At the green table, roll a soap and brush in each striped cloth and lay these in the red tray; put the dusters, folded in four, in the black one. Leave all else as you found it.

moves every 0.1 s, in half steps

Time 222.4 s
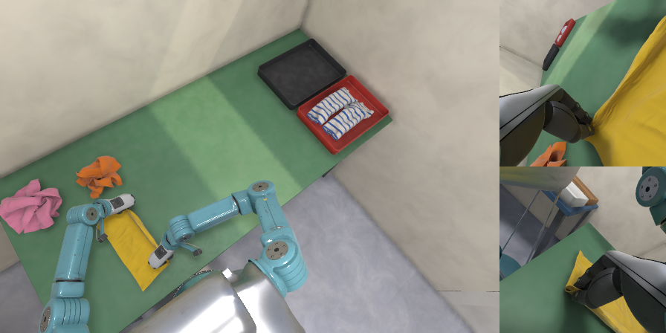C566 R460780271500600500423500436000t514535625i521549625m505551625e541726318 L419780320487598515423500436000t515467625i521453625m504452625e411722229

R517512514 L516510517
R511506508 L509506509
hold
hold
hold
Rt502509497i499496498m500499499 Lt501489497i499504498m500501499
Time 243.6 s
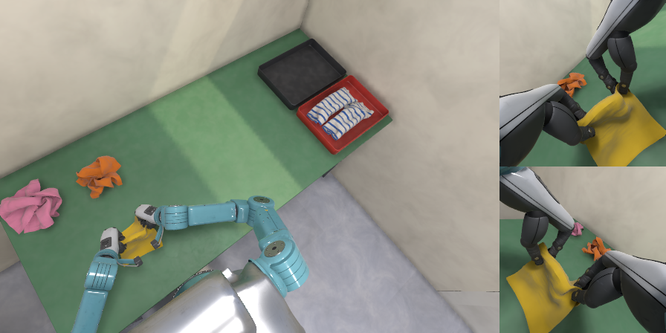C566 R443761299485597481419499558000t515535625i521550626m504551626e540735308 L425761284508599509545504411001t515469625i520454624m505453626e416742192

R494462510510504497500e478486514 L489462508508510493500
R492458511511504499500e475484516 L489458508510510493500
R493458513511504499500 L490458510508508493500
R494462519509502500500 L491460516508504498500
R496464527508498502500 L494462522507500501500
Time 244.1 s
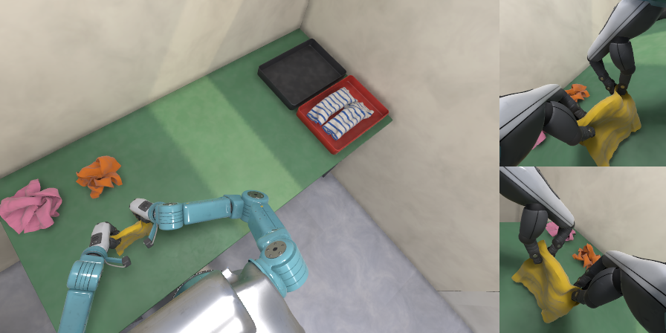C566 R441750303485598490421494560000t515535625i521550625m504551626e534732311 L423750288513598516539510408001t515469624i520454624m505453625e411739194

R499468532508496502500 L496466527506498503500
R498470535506496503500 L497468529505496504500
R497470536506496506500 L497468529505494504500
R498470535506494506500 L497468529506494506500
R498468535506494503500 L499468528506494506500
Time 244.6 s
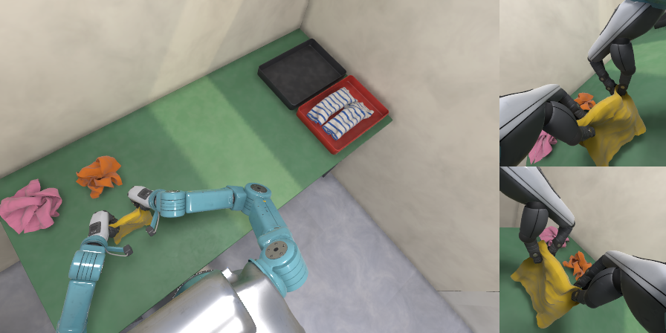C566 R440741312480598495418487556000t515535625i521550626m504551626e535728316 L423742296508597521542516411001t515469624i520454624m505453625e411737203

R498470535506496503500 L499470528506494506500
R498476530505496504500 L499476523505496504500
R499482523504496503500 L498480517504498503500
R500490513503498501500 L499490510503498501500
L497496504
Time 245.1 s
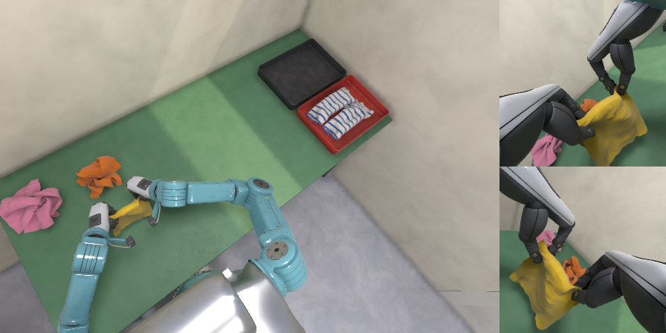C566 R439736317478598497417483554000t515535625i521550625m504551626e535724319 L422737301505597525544520413001t515469624i520454624m505453625e412736209

hold
hold
hold
hold
hold
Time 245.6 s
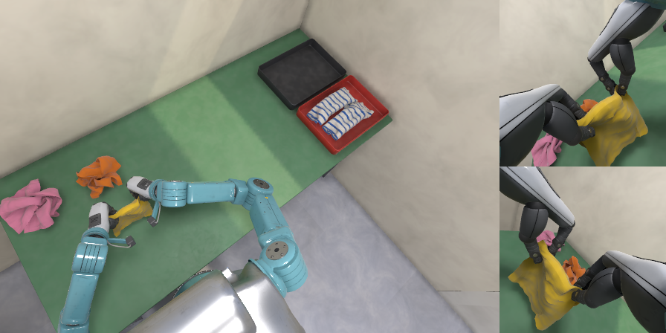C566 R439736317478598497417483554000t515535625i521550625m504551626e535724319 L422736301505597525544520413001t515469624i520454624m505453625e412736209

hold
hold
hold
B500499500
B501496499
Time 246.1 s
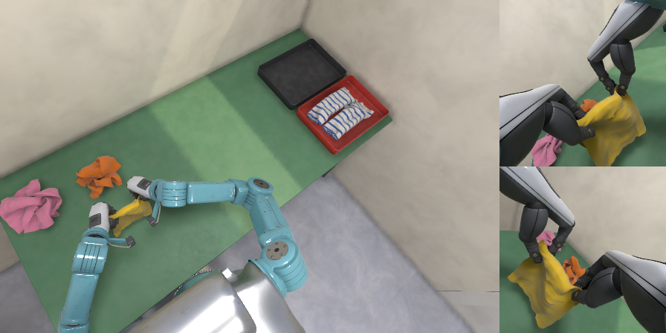C566 R439736317478598498417483554000t515535625i521550625m504551626e535724319 L423736301505597525544520413001t515469624i520454624m505453625e412736209

B502490499
B503483498
R503502505 B503477497
B504471496
B505466496
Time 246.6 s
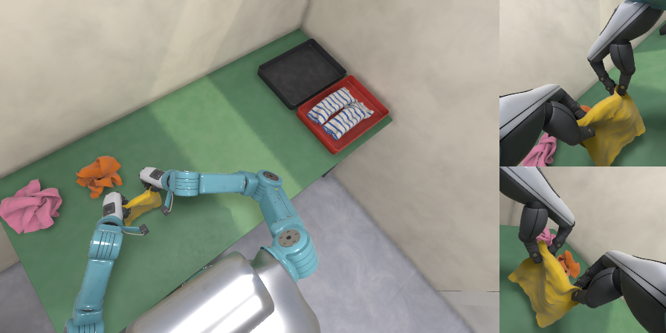C566 R449736327478598498418483554000t515535625i521550625m504551626e543724327 L432736311506597525543520412001t515469624i520454624m505453625e419736218

B506461495
B507456494
B508451494
B508446494
B508443493
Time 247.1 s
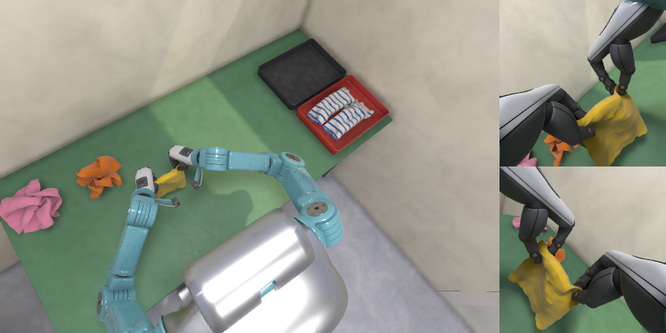C566 R467736346478598498419483556000t515535625i521550625m504551626e563724345 L449737330506597525542520411001t515469624i520454624m505453625e437736239

B509440492
B510437492
B510434491
B510431491
B510430491
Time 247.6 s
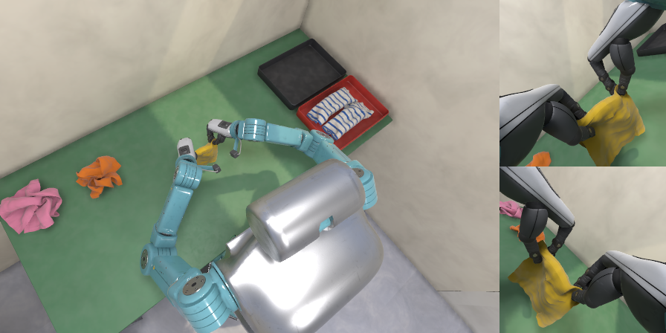C566 R496736374478598499421483559000t515535625i521550625m504551626e592724370 L478737359507597524539520410001t515469624i520454624m505453625e462736268

B511430491
B511429491
B511429491
B510430491
B510431491
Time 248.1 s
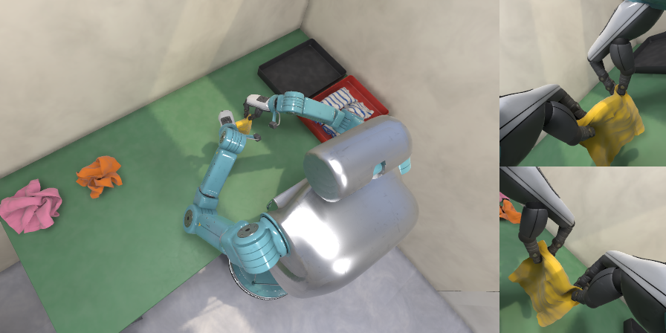C566 R528736404478598500423483561000t515535625i521550625m504551626e624724396 L510737389508597524536520409001t515469624i520454624m505453625e491736299

B510432492
B510434492
B510437492
B509441492
B508445493
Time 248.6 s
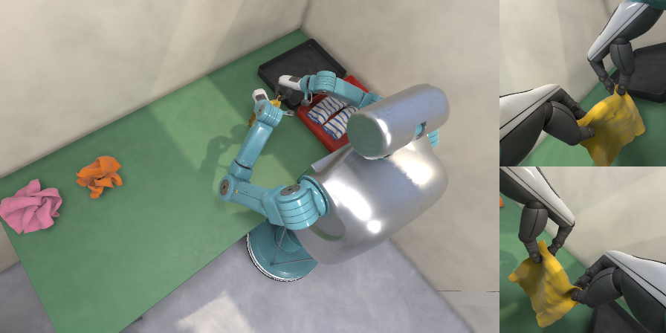C566 R561736432478598500425483564000t515535625i521550625m504551626e654724419 L543737418509597524532520408001t515469624i520454624m505453625e518736326

B508448493
B508452494
B507457495
B506462495
B505468496
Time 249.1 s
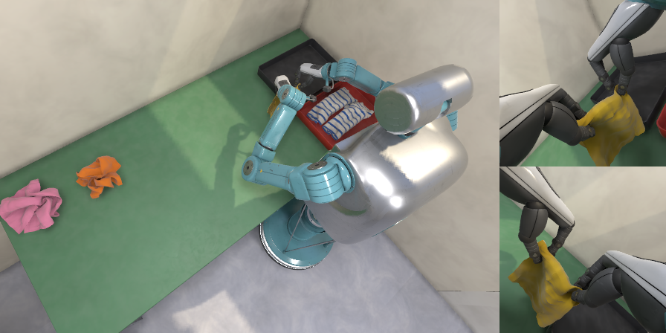C566 R583736449478598501427483566000t515535625i521550625m504551626e676724435 L563737435509597524530520407001t515469624i520454624m505453625e538736345

B504474497
B503479497
B502485498
B501491499
hold
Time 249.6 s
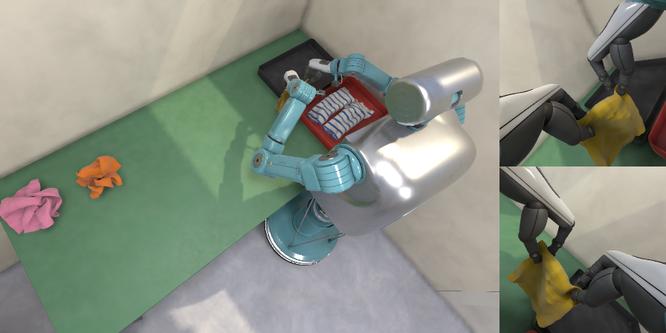C566 R591736455478598501427483566000t515535625i521550625m504551626e685724441 L571736442509597524530520407001t515469624i520454624m505453625e546736353

hold
hold
hold
hold
R500500500 L500500500
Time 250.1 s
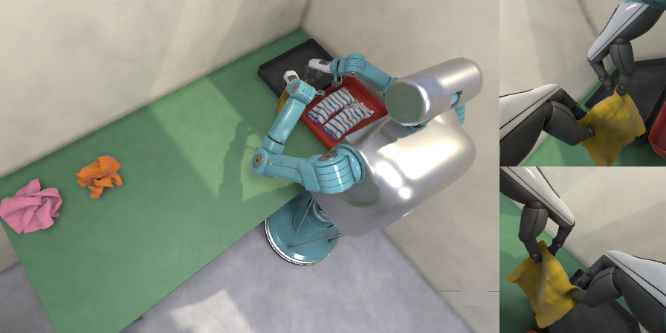C566 R590736455478598501427483566000t515535625i521550625m504551626e685724441 L571736441509597524530520407001t515469624i520454624m505453625e546736353

hold
R500500504 L499500503
R502498517501498502500 L500500513501500502500
R501496531504498503500 L502500529504498503500
R502494546506498503500 L502500542505498504500
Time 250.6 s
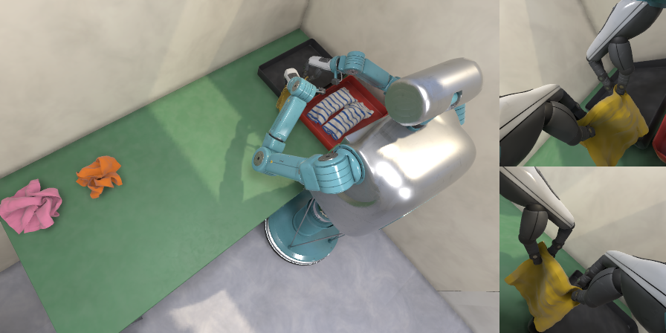C566 R590736458477597502427482565000t515535625i521550625m504551626e686723442 L571736444508597525530521407001t515469624i520454624m505453625e547735355

R503492555506498503500 L502500549506498503500e498482530
R504492557505498504500 L502498554507498505500e488472532
R502492558506496506500 L500500555507496505500e486468533
R503490560507496505500 L502500554507496505500e493470533
R503492560507498505500 L502500554506496503500e504478532
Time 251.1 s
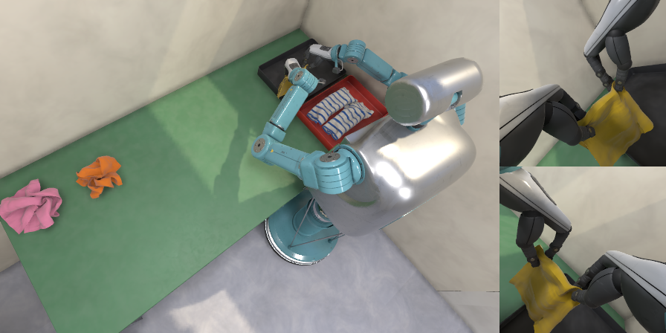C566 R590733474473596507426475562000t515535625i521550626m504551626e689720445 L572736460503595531532528410001t515469624i520454624m505453626e546729363

R500494559507498505500 L499502553506498503500
R499498557507498505500 L497504554507498505500
R496502559507498505500 L493508554506498506500
R493508558507498505500 L490512553506498506500
R490512558507498505500 L488516554507498505500
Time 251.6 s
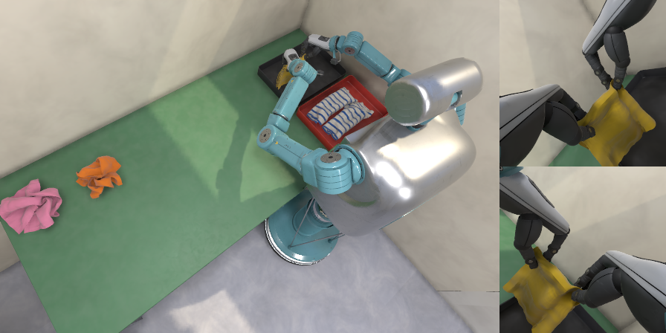C566 R589733488469594511426469559000t515535625i521550626m504551626e688717446 L570737473499594535532533411001t515469624i520454624m505453626e550725371

R488512559507498505500 L486516553507498505500
R488510559507498505500 L487514552506498506500
R490512558507500505500 L487514552506498506500
R490512558507500505500 L488516554507498505500e518476529
R489510556506498503500 L487516552507498505500e513470529
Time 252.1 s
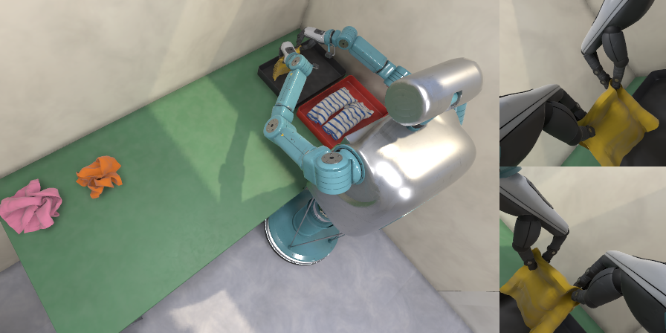C566 R585737504464592516426462556000t515535625i521550626m504551626e683715448 L567741489493591541532540414001t515469624i520454624m505453626e556720379

R492508548505498504500 L489512542506498506500e508468527
R495506537505500504500 L492510532505498504500e504472520
R498504522 L493506517
hold
hold
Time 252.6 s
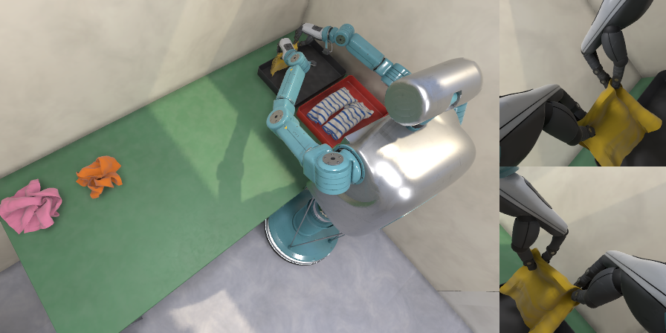C566 R584738510462591518427459554000t515535625i521550626m504551626e679713449 L566743495491590543532543416001t515469624i520454624m505453626e557714383

hold
hold
hold
hold
hold
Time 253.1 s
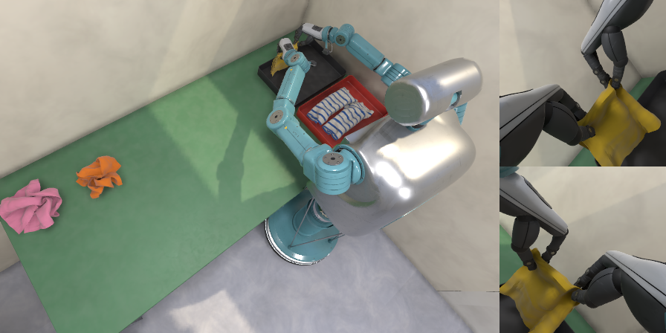C566 R584738510462591518427459554000t515535625i521550626m504551626e679713449 L566742495491590543532544416001t515469624i520454624m505453626e557714383

R506506511 L502510508
R510512519 L507516517e515482515
R513518529 L512520526e524472523
R515524533 L512524530e533468528
R516528525 L512528523e533474523
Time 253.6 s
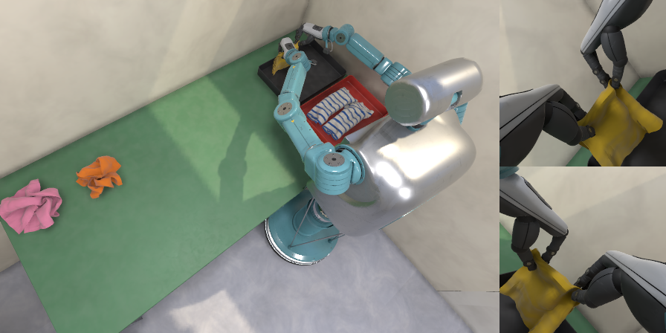C566 R586742516462591518427459554000t515535625i521550626m504551626e678712449 L568747501491590543532543416001t515469624i520454624m505453626e563709388

R513528516 L511530512e524482514
R512530505 L509532500e514494506
R511534494 L507534492e504504498
R513534491 L507536487e497508495
R514532488 L509534486497502499500e493508495
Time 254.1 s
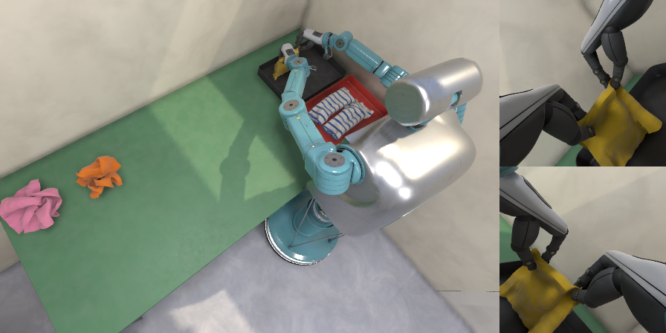C566 R589750516462591518427459554000t515535625i521550626m504551626e679715448 L571755500491590543532544416001t515469624i520454624m505453626e566707390

R517530484499502498500 L510530485e490504494
R517530482 L511528483497504499500e485504492
R517528482499504498500 L512526480e485504492
R517528482497504499500 L512526480497504499500
R518528483497504499500 L513526482496504497500
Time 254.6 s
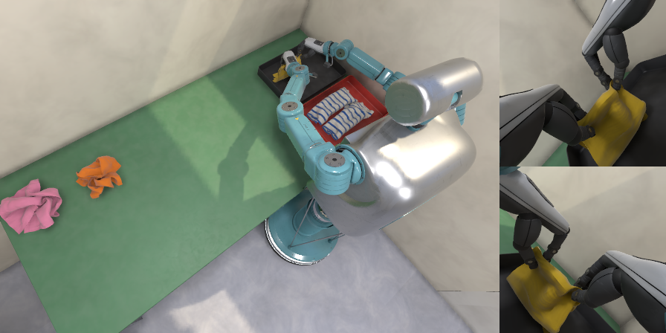C566 R593757511464591518428460557000t515535625i521550626m504551626e684720445 L574761496493590542530542414001t515469624i520454624m505453626e563709388

R518528483499504498500 L513528482
R517526482499504498500 L511528483497502499500
R517526482496504497500 L513526482497504499500
R517528482 L513526482498504496500
R517528482499502498500 L512526480498504496500
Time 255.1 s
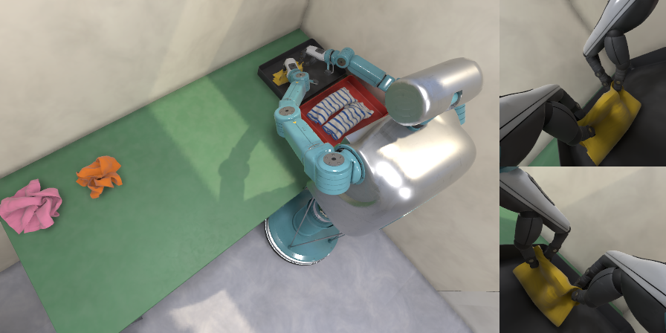C566 R598765506466592517429463560000t515535625i521550626m504551626e688724441 L579768492497591540528539413001t515469624i520454624m505453626e562713386

R519526481498504496500 L514524479497504499500
R520524478496504497500 L515520481496504500500
R521522480496504497500 L515520481495504498500
R521522480496504497500 L515520478495504496500
R520522478495504496500 L515518478495504496500
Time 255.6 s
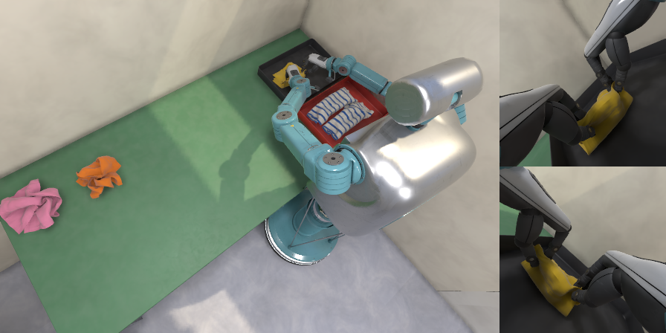C566 R603771500468594515430466563000t515535625i521550626m504551626e693729437 L583773486500593537526536410001t515469624i520454624m505453626e560716383

R522522477495504496500 L514516479496504497500
R522520477496504497500 L515518478495504498500e490504494
R520522478496504497500 L515518478495504498500
R521520480495504496500 L515516481496504497500
R519518481495504496500 L513516482496504497500
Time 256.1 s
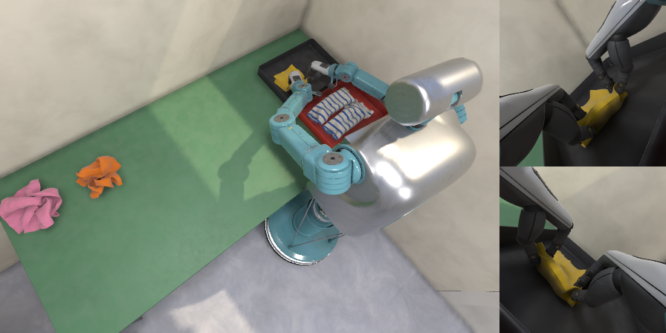C566 R608776494472595513432471567000t515535625i521550625m504551626e698732432 L588777481503594534523532408001t515469624i520454624m505453626e558718381

R517516482496504497500 L511512483496504497500
R515516485497504499500 L509508484496504497500
R512510489 L509506486
R510508490499502498500 L506506490497502499500
R507506496
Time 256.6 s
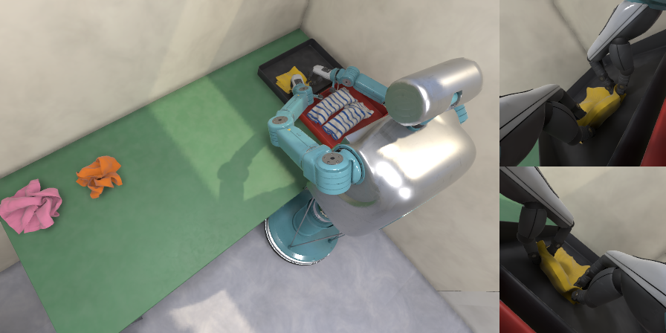C566 R611779490473595512433472569000t515535625i521550625m504551626e700734429 L590779478506595531521530407001t515469624i520454624m505453625e557720379

R504504498
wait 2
Lt501483495i499509496m500505497
R503502501t501508497i500498498m500501498 L499500498t501489497i500501499m499497499
R504500498t500494499i500513501m500514500 L500498496t500502499i501484502m499482501
R504498498t500485500i500522501m500521500 L500498496t500510500i501474502m500479501
R504496498t500482500i499523500m501518499 L501496497t500514500i500475501m500476500
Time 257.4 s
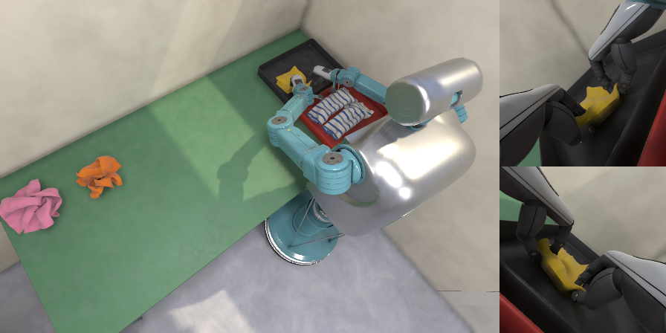C566 R611779490473596512433473569014t515532624i521559626m504562626e701734428 L590779477505595531521529407014t515470624i521443626m504440626e557720379

R501496497t500487500m500513499 L504496498i500482499
R501496497i500506499 L504496498t500505500i500493499m500492499
R501496497 L504496498m500498500
R501496497 L502496499
R503496496 L501496497
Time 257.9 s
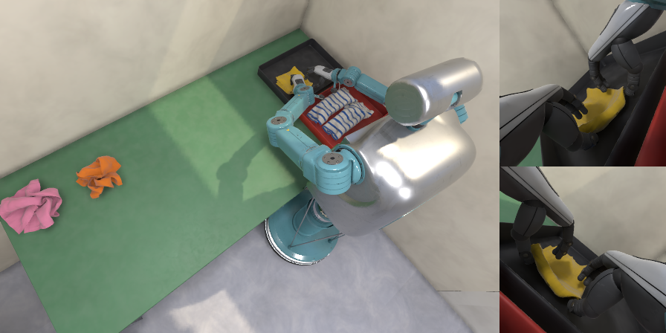C566 R612778489473596512433473569040t515519624i521574625m504574625e702734428 L591778477506595531521529407040t515481624i521426625m504426625e556719379

R503492496499500498500 L503492496
R504490495497500499500 L504488495499500498500
R504484495496500497500 L504484495496500497500
R506478494495500496500 L506480494495500498500
R505474493494500497500 L506474494495500498500
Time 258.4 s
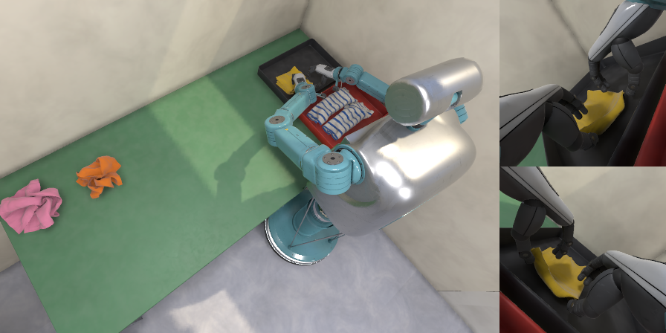C566 R613774488475596509433476570040t515519624i521574625m504574625e704733429 L592774475507595529522527406040t515481624i521426625m504426625e554718379

R505474493494500497500e510484515 L505472493494500497500
R503470496494500497500 L498470492493500495500
R500466500494500497500 L488466495493500495500
R494460506491500496500 L478462496493500495500
R491456509490500494500 L473456496491500496500
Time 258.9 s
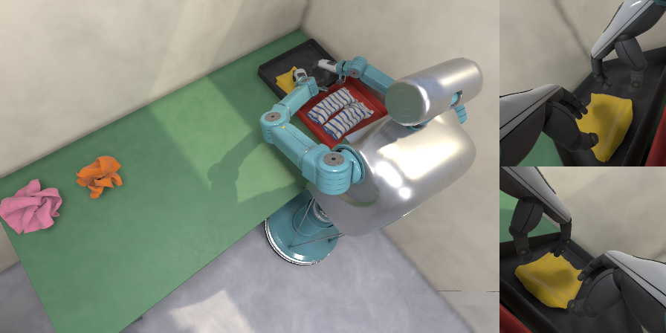C566 R613766487478598503432483572040t515519624i521574625m504574625e704729434 L591766473511597523523521405040t515481624i521426625m504426625e549714379

R489454508490500494500 L469454496490500494500
R489456508493500495500 L469454496490500494500
R490462507493500495500 L471462497493500495500
R492470507494500497500 L478470498494500497500
R495484503 L488484499
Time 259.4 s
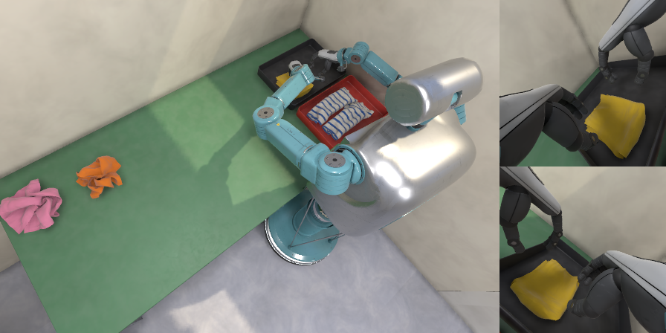C566 R611755489482598496432491572040t515519624i521574625m504574625e699724440 L584756472515598516523513404040t515481624i521426625m504426625e542707379

R498494501 L496494500
hold
L500500500
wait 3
L499500498
hold
hold
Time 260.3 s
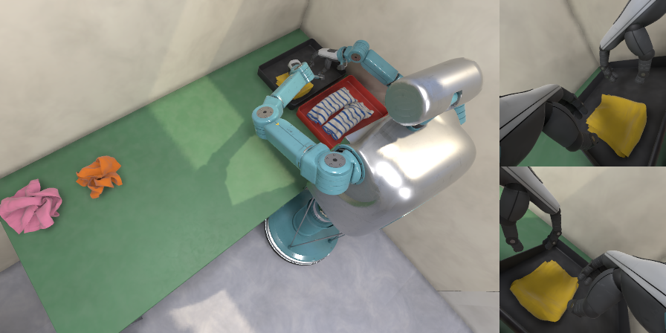C566 R611754489483598496432491573040t515519624i521574625m504574625e698724440 L583754472515598515523512403040t515481624i521426625m504426625e541706379

hold
B500502500
B499506501
B498511502
B497518502
B497524503
